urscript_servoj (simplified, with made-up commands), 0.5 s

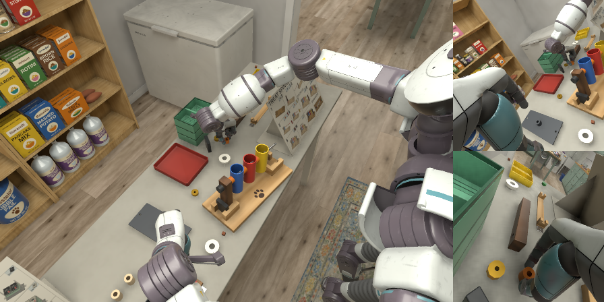R joints 104 19 -117 69 79 -95 155, 788 -179 836, 0 0 -100, -21 -98 0, 9, tips 20 36 153, 24 76 155, 9 54 84. L joints 145 101 -117 123 -76 54 162, 533 429 1152, 14 -14 -98, -77 61 -20, 46, tips 21 -12 153, 21 -103 155, 9 -54 92. Torso joints 507. Base. Camera 208 632 1907, 38 -53 -76, -85 -53 -6
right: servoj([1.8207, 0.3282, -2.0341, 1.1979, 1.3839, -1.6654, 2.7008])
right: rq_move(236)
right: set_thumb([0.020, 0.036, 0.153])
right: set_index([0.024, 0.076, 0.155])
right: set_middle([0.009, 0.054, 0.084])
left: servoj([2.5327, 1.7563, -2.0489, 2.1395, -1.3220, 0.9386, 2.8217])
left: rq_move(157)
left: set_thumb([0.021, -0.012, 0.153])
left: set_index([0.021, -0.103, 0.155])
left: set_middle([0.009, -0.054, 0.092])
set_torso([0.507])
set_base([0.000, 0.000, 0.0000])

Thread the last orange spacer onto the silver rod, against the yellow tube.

right: servoj([1.8856, 0.5784, -1.8617, 1.5390, 1.5482, -1.5431, 2.7551])
right: rq_move(255)
right: set_thumb([0.023, 0.050, 0.150])
right: set_index([0.026, 0.063, 0.151])
right: set_middle([0.009, 0.055, 0.079])
left: servoj([2.5316, 1.7549, -2.0506, 2.1383, -1.3223, 0.9372, 2.8214])
left: set_thumb([0.021, -0.013, 0.153])
left: set_index([0.021, -0.104, 0.155])
set_base([0.000, 0.000, -0.0001])
